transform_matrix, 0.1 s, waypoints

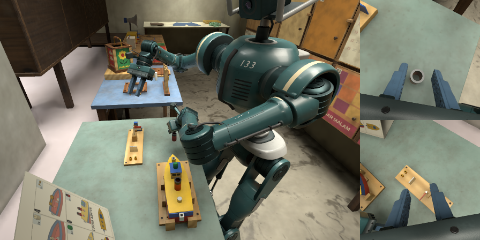R 401 -295 1063, 50 34 -80, 57 -82 0, 33. L 236 -221 862, 1 -65 -76, -100 0 -1, 40. Base. Camera 556 514 1441, -36 -76 -54, -91 41 2
right matrix: 0.651 0.573 0.497 0.401 0.459 -0.819 0.344 -0.295 0.605 0.004 -0.796 1.063; gripper: 0.033
left matrix: -0.009 -1.000 0.007 0.236 -0.764 0.002 -0.645 -0.221 0.645 -0.011 -0.764 0.862; gripper: 0.040
base: 0.000 0.000 0.000

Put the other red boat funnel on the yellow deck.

left matrix: -0.005 -1.000 0.004 0.237 -0.759 0.002 -0.651 -0.218 0.651 -0.006 -0.759 0.835
base: 0.001 0.000 0.000
